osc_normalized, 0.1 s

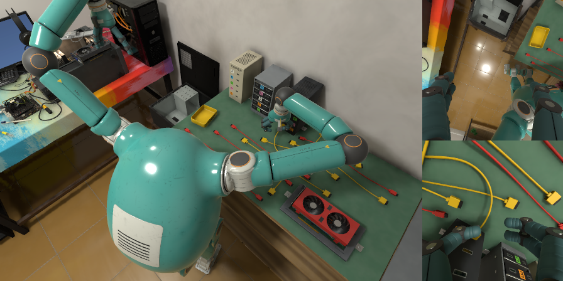R 469 -271 869, 16 3 -99, -32 95 -2, 35, tips 0 -27 130, 12 25 130, -12 25 131. L 329 389 1221, 0 0 -100, 0 -100 0, 126, tips 0 75 145, 12 -74 147, -12 -74 147. Base. Camera -296 -333 1722, 55 28 -79, 41 -91 -4

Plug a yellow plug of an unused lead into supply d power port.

[-0.028, 0.021, 0.000, -0.003, 0.006, 0.221, 0.45, 0.000, 0.000, 0.000, 0.000, 0.000, 0.000, 0.000, 0.000, 0.000, 0.000, 0.000, 0.000, 0.000, 0.000, 0.000, -1.00, 0.000, 0.000, 0.000, 0.000, 0.000, 0.000, 0.000, 0.000, 0.000, 0.000, 0.000, 0.000]
